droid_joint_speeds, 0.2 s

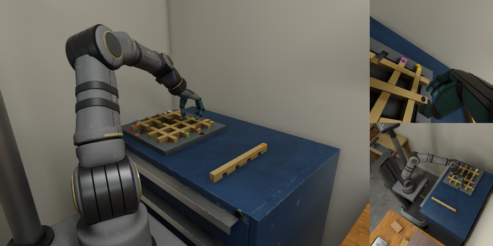R joints -69 29 -40 88 -15 49 69, 503 254 78, 0 6 -100, 91 -41 -2, 28, tips 13 19 105, 18 59 106, 3 59 105. Torso joints 575. Base. Camera -93 -379 390, 62 70 -36, 74 -68 -3

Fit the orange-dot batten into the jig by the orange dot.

[-0.18, -0.17, -0.43, 0.38, -0.19, 0.36, 0.80, 0.67, 0.000, 0.000, 0.000, 0.000, 0.000, 0.000, 0.000, 0.000, 0.000, 0.000, 0.000, 0.000, 0.00]
